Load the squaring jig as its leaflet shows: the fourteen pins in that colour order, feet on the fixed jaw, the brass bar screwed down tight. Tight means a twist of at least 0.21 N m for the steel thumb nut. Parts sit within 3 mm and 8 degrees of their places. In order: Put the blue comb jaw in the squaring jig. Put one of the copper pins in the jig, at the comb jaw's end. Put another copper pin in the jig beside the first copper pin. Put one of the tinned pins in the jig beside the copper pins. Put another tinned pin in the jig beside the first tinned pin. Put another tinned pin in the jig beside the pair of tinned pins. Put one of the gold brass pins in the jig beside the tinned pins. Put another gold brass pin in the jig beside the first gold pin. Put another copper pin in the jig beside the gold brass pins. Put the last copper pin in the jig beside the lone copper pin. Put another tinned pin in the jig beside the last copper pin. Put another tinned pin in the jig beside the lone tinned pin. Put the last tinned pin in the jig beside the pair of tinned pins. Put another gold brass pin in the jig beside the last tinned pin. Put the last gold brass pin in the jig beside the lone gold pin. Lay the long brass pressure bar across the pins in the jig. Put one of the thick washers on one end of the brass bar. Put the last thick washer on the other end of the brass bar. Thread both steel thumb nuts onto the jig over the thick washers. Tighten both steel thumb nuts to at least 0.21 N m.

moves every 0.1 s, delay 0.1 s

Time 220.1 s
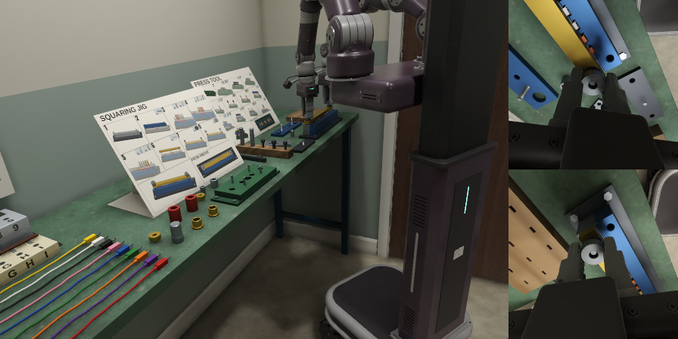C522 R578593661499600500553500415025e606491616 L546594606501600499519499402026e552478569

R501499499500556498500 L500499499502556499500
R501499499500557498500 L500499499502557499500
R501499498500557499500 L500499499502557500500
R501499498500553499500 L500499499502553500500
R501499498500532499500 L500499499501532500500
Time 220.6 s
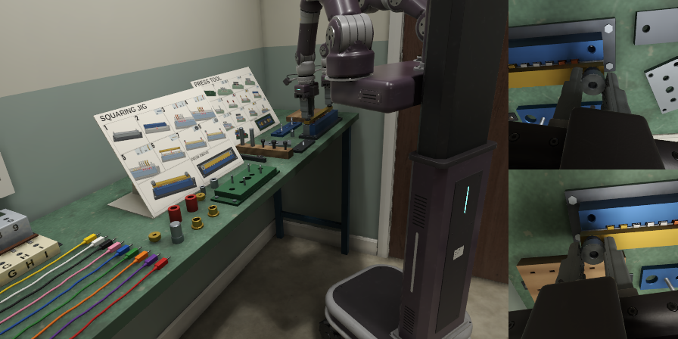C522 R578593661500600500450500413025e605491616 L546594606501600499422501437026e552478569

R501499498500511500500 L500499499501511500500
hold
hold
R501499498500499500511 L500499499501499500511
hold
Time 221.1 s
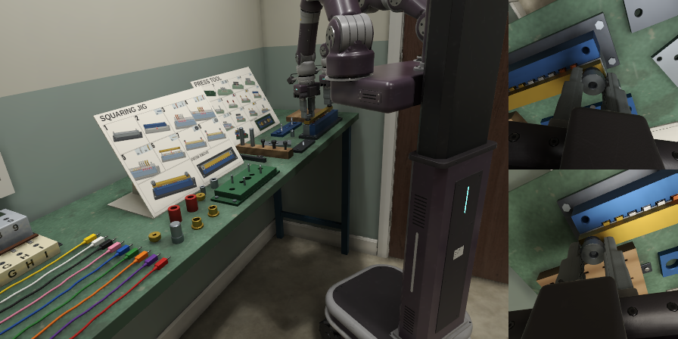C522 R578593661500600500434500425025e606491616 L546594606501600500412501453026e552478569

hold
hold
R500499499500496500500 L500499499500496500500
R500499499500476500500 L500499499500476500500
R500499499500454500500 L500499499499454500500
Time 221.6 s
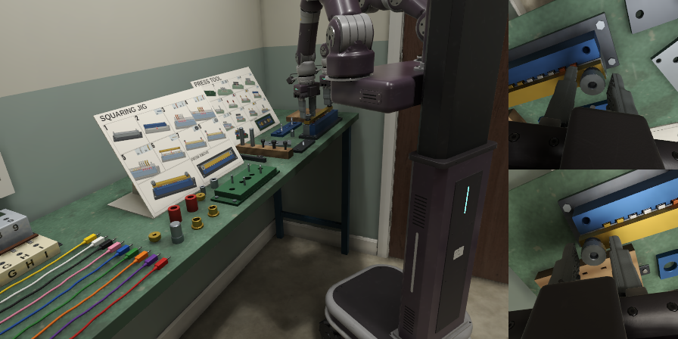C522 R578593661500600500441500419036e606491616 L546594606501600500416501446037e552478568

R500499499500445500500 L500500499499445500500
R500499499500443500500 L500500499499444500500
R500499499500443501500 L501499499499443500500
R500499499500443501500 L501499499499443500500
R501499499500443500500 L500499499499444501500
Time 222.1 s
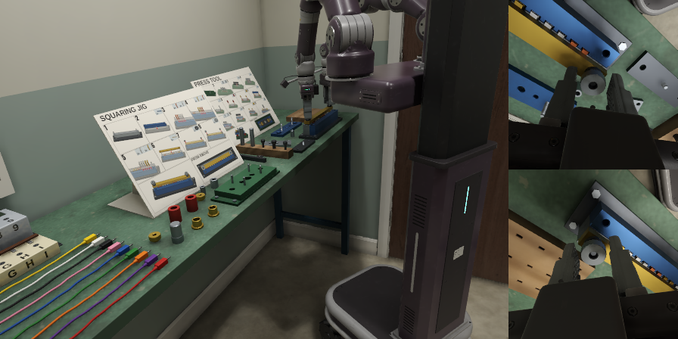C522 R578593661500600500541500409036e605491616 L546594606502600500506500400037e552478569

R501499499500444500500 L500499499499443501500
R500499499499444500500 L500499499499443500500
R500499499499443500500 L500499499499444500500
R500499498500443501500 L500499499499444500500
R500498498500444501500 L500499499499443500500
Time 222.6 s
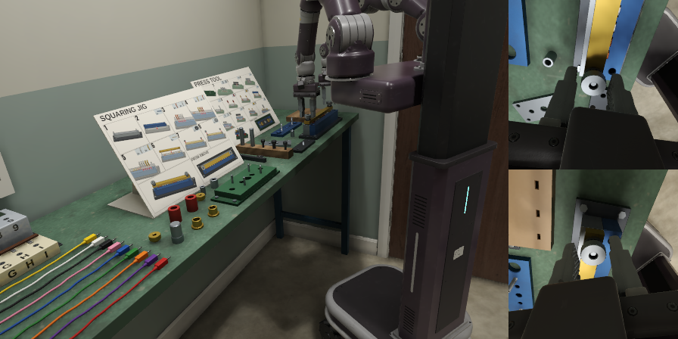C522 R578593661501600500600499496036e605491616 L546594606501600500591499459037e552478569

R500498499500444500500 L500499498499443500500
R500499499500443500500 L501500498499443501500
R501500499500443500500 L500500499499443501500
R501499499500443500500 L500499500500444500500
R500499499500443500500 L500499499500444500500
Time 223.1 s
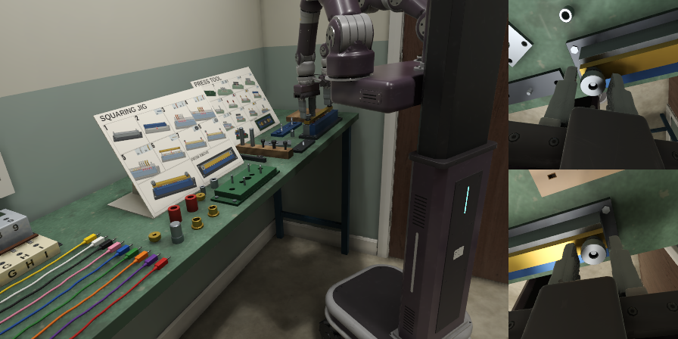C522 R578593661500600500549500587036e605491616 L546594606501600500577499563037e552478569

R500499499500444501500 L500499499499443500500
R500499499500444501500 L500499499499443500500
R500499499500443500500 L501499499499443500500
R500499499500443500500 L501499499499443500500
R500499499500444500500 L500499499500444501500
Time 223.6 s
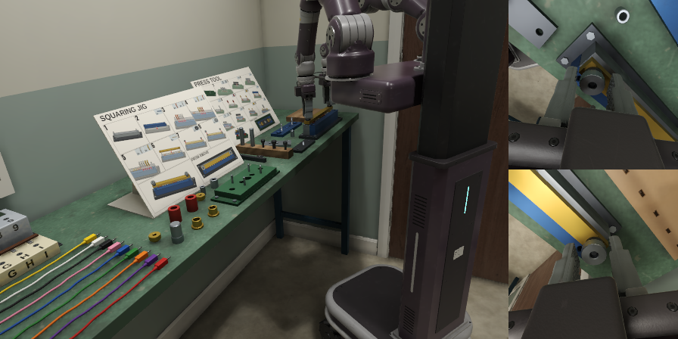C522 R578593661500600500445500583036e605491616 L546594606502600500478501598037e552478569

R501499499500444500500 L500499499500444501500
R500498499500443501500 L500499499499443500500
R500498499500443501500 L500499499499443500500
R500499499500447501474 L500500499499447500474
R500499498500468500500 L500500499500468500500
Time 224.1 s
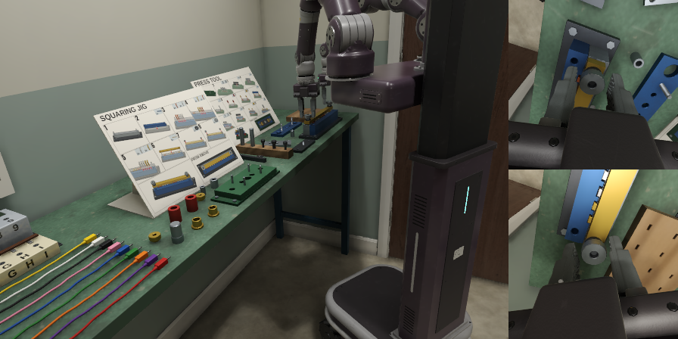C522 R578593661500600500401500490036e605491616 L546594606502600500404502526035e552477569

R501499499500490500500 L500499499500490501500
hold
L500499499500500500500
hold
hold
R501499499500524500500 L500499499501524500500
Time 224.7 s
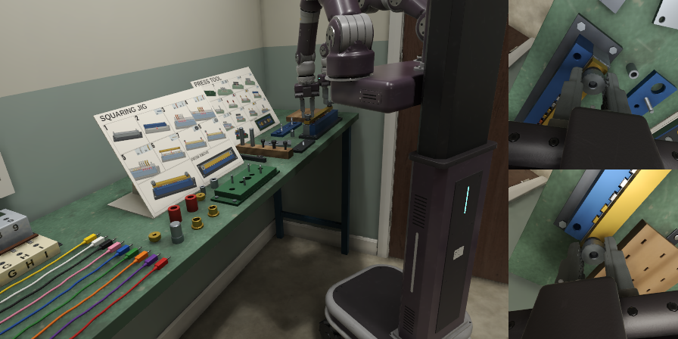C522 R578593661500600500404500471026e606491616 L546594606501600500400501508026e552477569

R501499499500549499500 L500499499501549500500
R501499499500557499500 L500500499501557500500
R501499499501557499500 L500500499501557499500
R501499499501557499500 L499500499501557499500
R501499499500557499500 L499500499501558500500
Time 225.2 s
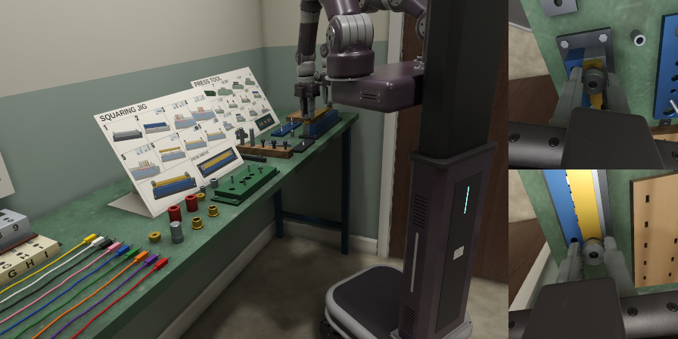C522 R578593661500600500419500558026e606491616 L546594606501600500445501583026e552478569

R501499499500557499500 L499500499501558500500
R501499499500557499500 L499499499501558500500
R501499498500557499500 L499499499501557500500
R501499498499557499500 L499499500502557500500
R501499498499557499500 L499499500502558500500
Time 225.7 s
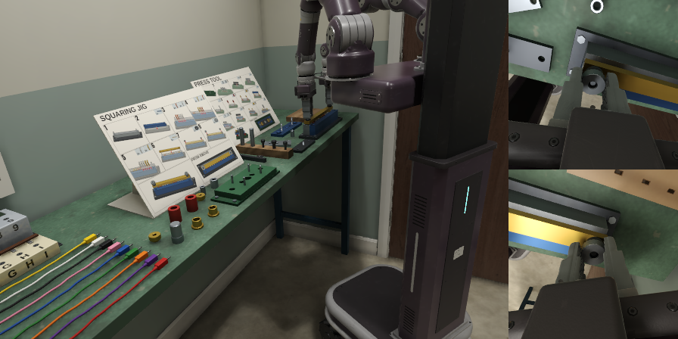C522 R578593661500600500515500599025e606491616 L546594606501600499549500587026e552478569

R501499498499557499500 L499499500502558500500
R501499498499557499500 L499499500502557499500
R501499498500557499500 L500499500502557499500
R501499498500557499500 L500499500502558500500
R501499498500557499500 L500499500502558500500
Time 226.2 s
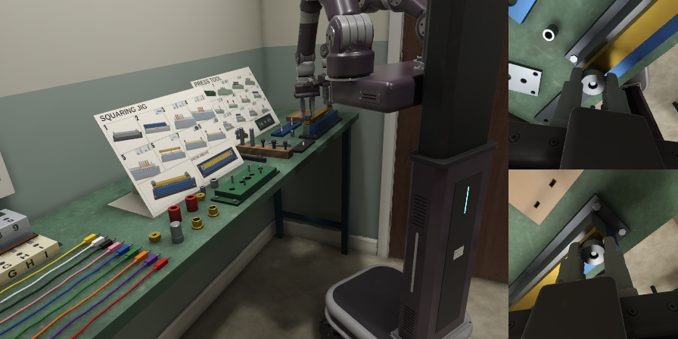C522 R578593661500600500595500532025e606491616 L546594606502600499600498495026e552478569

R501499498500557499500e499503500 L500499500502557500500e499499504
R501499498500557499500 L500499500501556500500
R500499498500558499500 L500499500501556500500
R500499498500557499500 L500499500501557499500
R500499498500557499500 L500499500502557499500
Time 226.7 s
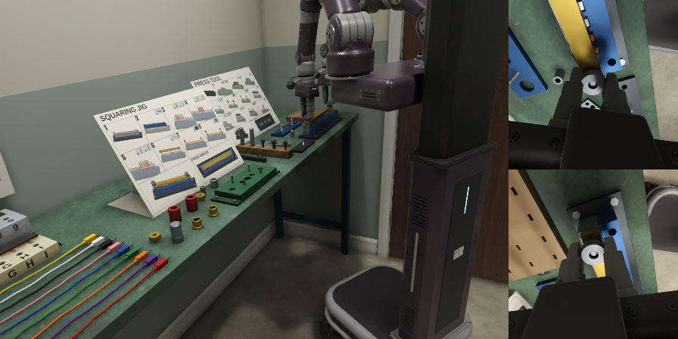C522 R578593661500600500571500430025e606491616 L546594606501600499541499409026e552477570

R500499498500557500500 L501499500502557499500
R500499498500556500500 L501499499502557500500
R500499498500556500500 L501499499502557500500
R500499498500557500500 L501499499502557499500
R500499498500553499500 L500499499501552499500
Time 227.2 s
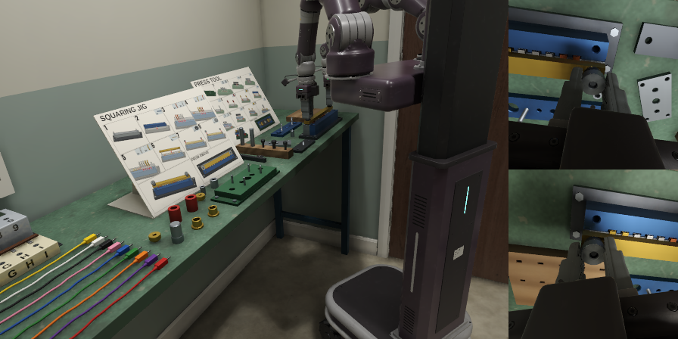C522 R578593661500600500470500405025e606491616 L546594606501600499437500422026e552478569

R500499498500532499500 L500499499501532499500
R500499498500511500500 L500499499501511499500
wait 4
L500499498
hold
hold
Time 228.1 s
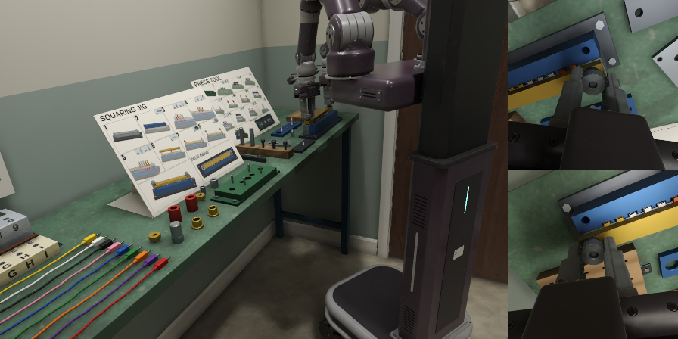C522 R578593661500600500435500424025e605491616 L546594606501600500412501453026e552478569

R500499498500499500511 L500499498500500500511
hold
R500499499500500500500 L500499498
hold
R501499500500487500500 L500499499500487500500
